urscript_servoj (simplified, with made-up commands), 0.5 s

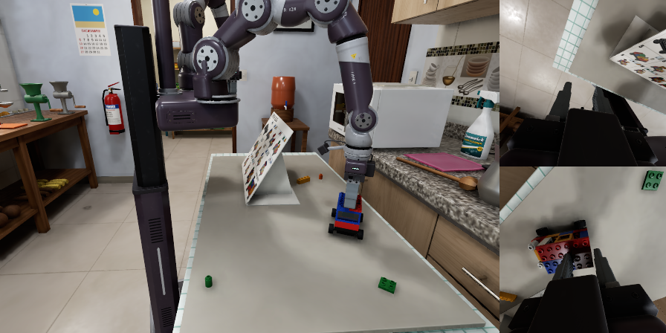R joints 38 48 27 90 0 16 3, 367 -429 928, 0 0 -100, -66 -75 0, 40. L joints 40 -5 32 120 0 33 -41, 266 360 1139, 0 0 -100, -2 -100 0, 40. Torso joints 863. Base. Camera -119 -949 1262, 32 88 -34, 94 -34 1
right: servoj([0.6635, 0.8338, 0.4659, 1.5621, 0.0003, 0.2751, 0.0595])
right: rq_move(148)
left: servoj([0.7012, -0.0786, 0.5537, 2.0888, 0.0050, 0.5781, -0.7210])
left: rq_move(147)
set_torso([0.863])
set_base([0.000, 0.000, 0.0000])

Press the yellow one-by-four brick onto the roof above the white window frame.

right: servoj([0.4347, 0.7562, 0.4141, 1.6885, -0.0034, 0.2739, 0.4218])
right: rq_move(41)
left: servoj([0.7007, -0.0968, 0.5931, 2.0670, 0.0049, 0.5784, -0.7204])
set_torso([0.866])
set_base([0.000, 0.000, -0.0001])
